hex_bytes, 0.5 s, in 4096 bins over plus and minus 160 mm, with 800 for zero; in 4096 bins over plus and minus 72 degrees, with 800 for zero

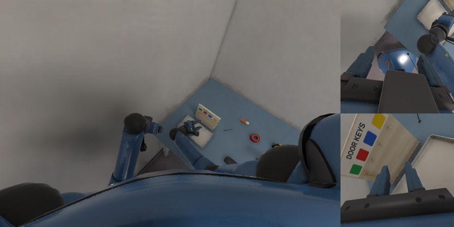R 199 845 393, 76 43 49, 17 60 -78, 34. L -93 634 271, 12 94 32, 98 -6 -21, 94. Base. Camera 934, 0 87 49, 100 0 0

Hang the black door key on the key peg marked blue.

9EDA667EF5EA725C61A3C800800800800800800000800800800
